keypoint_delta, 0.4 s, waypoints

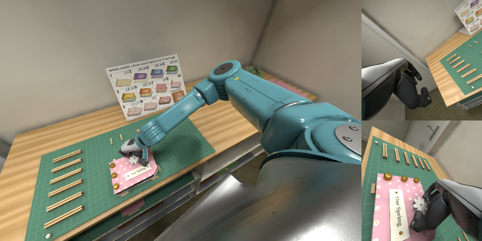R -198 522 255, -4 100 -8, -96 -1 28, 25, tips 17 20 106, 17 74 108, 6 44 65. L -515 163 -88, 0 100 0, 60 0 -80, 13, tips 17 -27 107, 17 -67 108, 6 -44 74. Base. Head -37 47. Camera 570, 0 73 68, 100 0 0

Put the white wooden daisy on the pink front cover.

R500507500485499504515500495t500502499i500497499m500500500 L499500500499501503504501496t500500500i501500500m500500500 B500500500
